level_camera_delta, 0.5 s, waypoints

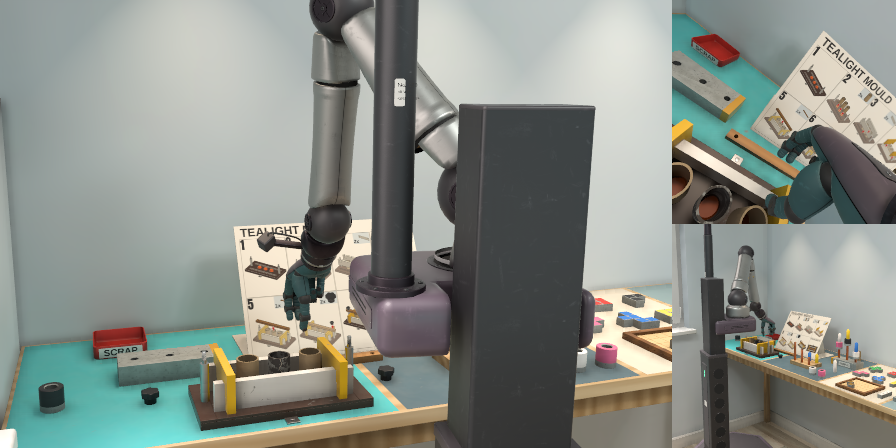R -67 430 1312, -2 100 -1, -32 0 95, 49, tips 15 15 124, 24 78 126, 6 79 126, -10 40 66, -21 39 60. Base. Camera 565, 0 19 98, 100 -1 0

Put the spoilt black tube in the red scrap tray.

R467514432501500497500t500500500i499500500m500500500r500500500l500500500 B500500500
